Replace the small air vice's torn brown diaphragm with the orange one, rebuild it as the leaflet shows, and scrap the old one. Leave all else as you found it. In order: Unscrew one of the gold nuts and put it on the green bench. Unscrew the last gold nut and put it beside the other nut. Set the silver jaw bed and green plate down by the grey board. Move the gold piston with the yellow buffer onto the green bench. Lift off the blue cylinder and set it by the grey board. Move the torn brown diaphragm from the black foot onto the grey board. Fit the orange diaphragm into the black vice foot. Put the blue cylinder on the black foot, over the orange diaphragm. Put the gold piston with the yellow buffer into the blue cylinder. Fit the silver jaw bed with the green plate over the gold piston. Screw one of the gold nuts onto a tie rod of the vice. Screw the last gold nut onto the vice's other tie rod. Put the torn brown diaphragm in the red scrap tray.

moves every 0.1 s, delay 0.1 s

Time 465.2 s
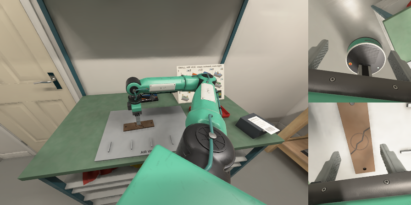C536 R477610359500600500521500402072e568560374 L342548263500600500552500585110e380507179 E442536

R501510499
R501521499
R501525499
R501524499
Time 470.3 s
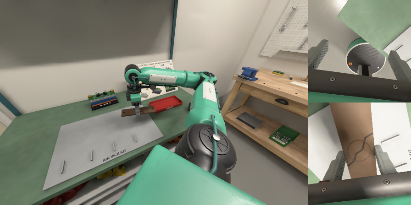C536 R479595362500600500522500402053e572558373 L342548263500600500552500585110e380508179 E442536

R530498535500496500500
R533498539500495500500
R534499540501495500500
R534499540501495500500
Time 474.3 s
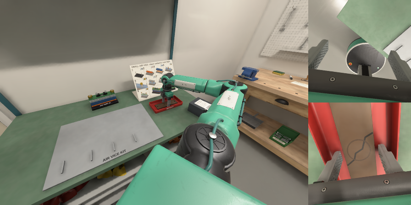C536 R524622416500600500546500411066e597563356 L342549263500600500552500585110e380508179 E442536

R500466499
R499462498500500500503
R498460498
R495459496500500500512
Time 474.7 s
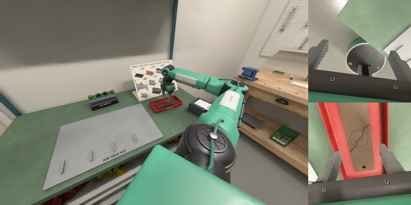C536 R524607416500600500546500411069e596563357 L342549263500600500552500585110e380508179 E442536

R490460493e489502508
R485461489500500500519
R482462487
R483468487500500499510
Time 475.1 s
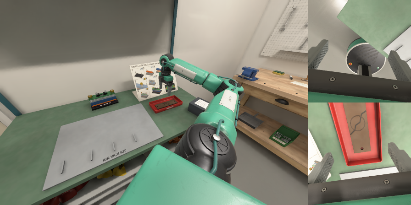C536 R518590412499600500546500411100e591563361 L342548263500600500552500585110e380508179 E442536

R485475489
R491484493
R497493497 L501499498
R500498498
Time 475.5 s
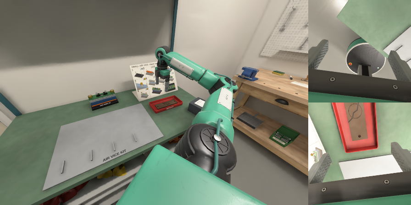C536 R514583409500600500546500411110e588562363 L342548263500600500552500585110e380508179 E442536

hold
hold
hold
hold
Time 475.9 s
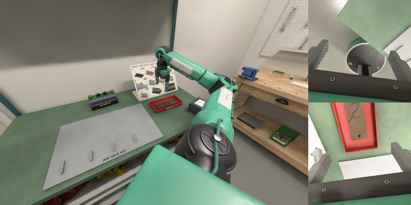C536 R514583409500600500546500411110e588562364 L342548263500600500552500585110e380508179 E442536

hold
hold
hold
hold
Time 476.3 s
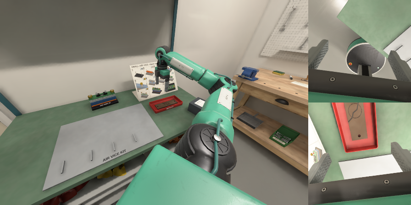C536 R514583409500600500546500411110e588562363 L342548263500600500552500585110e380508179 E442536

done
